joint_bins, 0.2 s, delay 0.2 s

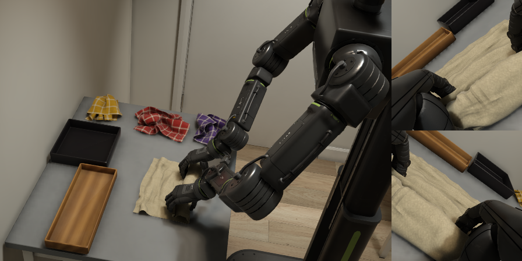R joints 28 21 -90 83 -12 -59 103, 391 -22 16, 3 13 -99, 100 -6 2, 45, tips 13 11 105, 18 69 105, 3 69 105, -11 67 102, -23 69 93. L joints 40 34 -104 88 -10 -48 109, 404 106 17, 1 -12 -99, -100 6 -2, 43, tips 13 -14 105, 17 -69 106, 3 -69 105, -11 -67 102, -23 -68 92. Torso joints 912. Base. Camera 336 1093 1111, 5 -78 -63, -98 -15 11

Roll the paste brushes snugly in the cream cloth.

128 128 128 128 128 128 128 82 128 128 128 128 127 128 128 127 128 128 126 128 128 126 128 128 128 128 128 128 128 128 79 128 129 128 128 130 129 128 128 128 128 128 128 128 129 128 128 128 128 128
